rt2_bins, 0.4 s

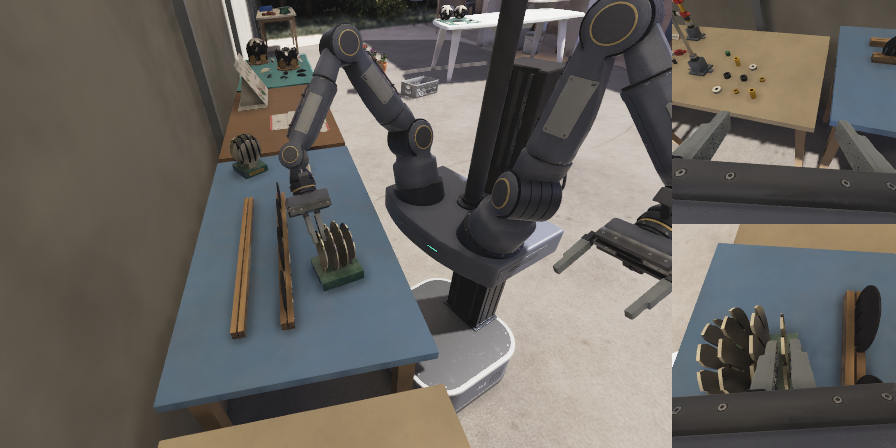R 465 -60 137, 9 67 -73, 99 -14 0, 11. L 191 430 247, 88 -6 -47, -13 -98 -13, 110. Base. Camera 717 562 694, -35 -71 -61, -87 49 -7

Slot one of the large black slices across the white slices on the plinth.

0 128 128 139 128 128 128 227 128 128 128 128 128 128 0 128 128 128
